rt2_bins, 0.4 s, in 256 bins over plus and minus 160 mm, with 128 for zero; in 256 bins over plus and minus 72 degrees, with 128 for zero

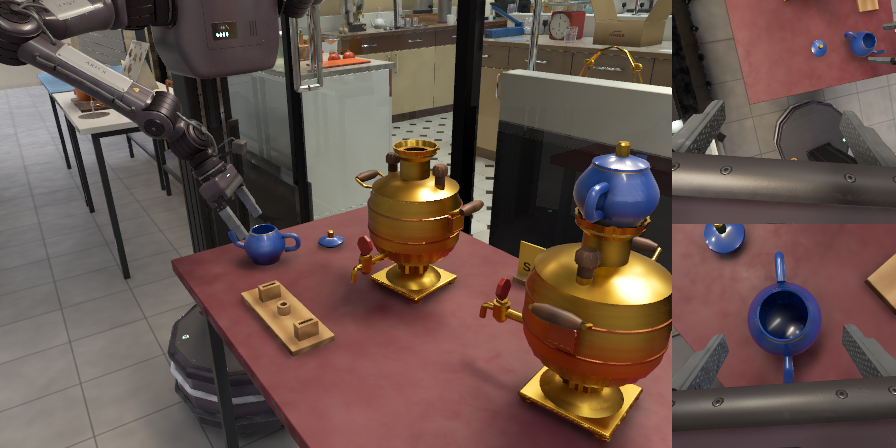R 409 -175 90, 36 35 -86, 71 -71 1, 110. L 342 261 462, 33 -28 -90, -42 -90 12, 110. Base. Camera 1359 -682 540, -72 57 -40, 63 77 -4

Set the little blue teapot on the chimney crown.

0 138 138 104 128 128 128 1 128 128 128 128 128 128 0 128 128 128
